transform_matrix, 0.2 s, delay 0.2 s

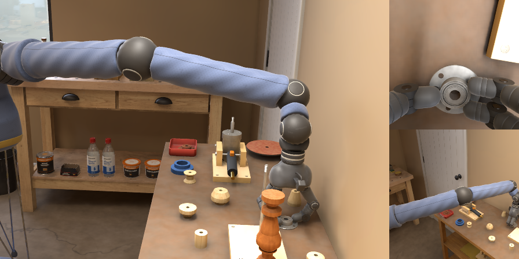R 265 -1221 866, 0 -1 -100, -67 74 0, 27, tips 0 -27 158, 15 24 160, -15 22 160. Base. Camera -795 -1697 1504, 76 57 -32, 61 -79 4
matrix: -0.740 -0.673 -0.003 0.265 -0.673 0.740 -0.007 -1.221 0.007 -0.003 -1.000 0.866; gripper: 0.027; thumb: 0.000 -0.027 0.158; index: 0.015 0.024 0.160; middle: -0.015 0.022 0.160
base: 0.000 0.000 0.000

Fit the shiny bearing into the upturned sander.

matrix: -0.740 -0.673 -0.002 0.265 -0.673 0.739 -0.015 -1.221 0.011 -0.010 -1.000 0.894; gripper: 0.011; thumb: 0.000 -0.020 0.155; index: 0.015 0.018 0.158; middle: -0.015 0.017 0.158
